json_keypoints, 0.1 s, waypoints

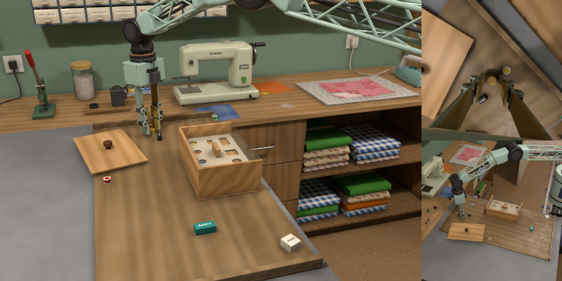R 695 -831 40, -3 4 -100, -81 -59 0, 40. Camera 826 510 622, -23 -87 -44, -97 26 0
{"arm": {"points": [698.4, -836.0, 160.3, 718.8, -813.1, 40.5, 670.4, -848.4, 40.4]}}

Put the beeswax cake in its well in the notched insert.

{"arm": {"points": [698.5, -835.8, 161.4, 711.4, -818.1, 41.6, 677.4, -842.9, 41.6]}}
